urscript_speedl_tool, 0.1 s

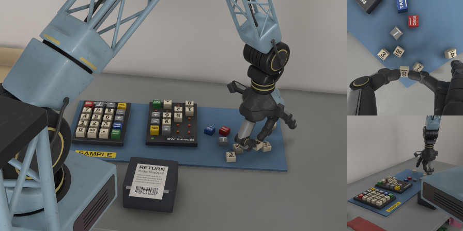R 246 944 1205, 3 100 4, 70 -5 72, 15, tips 0 -22 158, 30 116 164, 0 16 160, -30 118 163. Camera 998, 2 58 81, 100 -3 0

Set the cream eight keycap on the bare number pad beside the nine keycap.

speedl(in_tool([0.217, -0.103, -0.036, -0.02, -0.11, 0.90]), a=5)
rq_move(254)
set_thumb([0.000, 0.011, 0.002])
set_index([0.000, -0.013, 0.011])
set_middle([0.000, -0.010, -0.007])
set_ring([0.000, -0.049, 0.032])
